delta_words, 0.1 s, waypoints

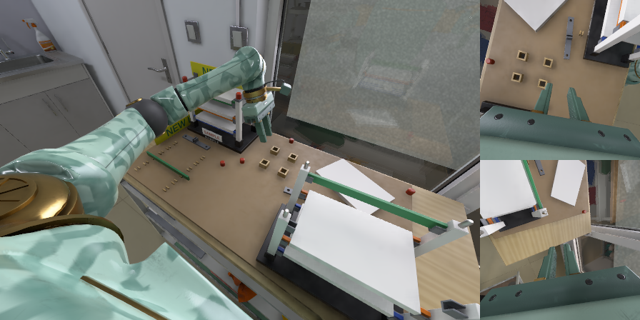R 445 207 88, 24 91 35, 50 -42 76, 16. L 84 350 463, 29 94 -19, -53 0 -85, 30. Base. Head 34 45. Camera 560, 0 71 71, 100 0 0

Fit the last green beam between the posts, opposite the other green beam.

R right 0 tipaway 0 L left 25 down 9 away 14 ccw 2 B501500500
